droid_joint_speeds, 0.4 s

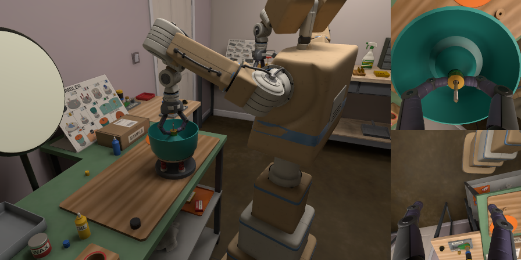R joints -23 137 37 121 -68 37 64, 317 -351 1156, 0 0 -100, 0 100 0, 126, tips 0 -74 146, 0 74 147. L joints 119 20 -127 100 -60 22 -126, 408 212 1032, 0 0 -100, -40 -92 0, 24, tips 0 21 130, 0 -20 131. Torso joints 579. Base. Camera -222 863 1495, 56 -70 -45, -79 -62 -1

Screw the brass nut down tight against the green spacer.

[-0.01, 0.00, 0.00, -0.01, 0.00, 0.00, 0.00, 0.00, 0.000, 0.000, 0.000, 0.000, 0.000, 0.000, 0.03, -0.03, -0.06, -0.01, 0.05, 0.04, -0.44, 0.93, 0.000, 0.000, 0.000, 0.000, 0.000, 0.000, 0.000, 0.000, 0.000, 0.000]
